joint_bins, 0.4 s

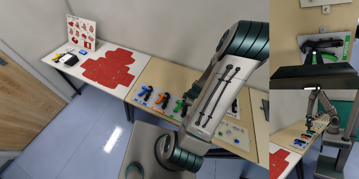R joints 5 33 -11 131 20 17 66, 419 -99 866, 0 -1 -100, -98 18 -1, 12. Torso joints 564. Base. Camera -9 170 1563, 53 16 -84, 29 -96 0

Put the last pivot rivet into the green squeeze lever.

126 129 126 127 126 130 129 51 128 128 128 128
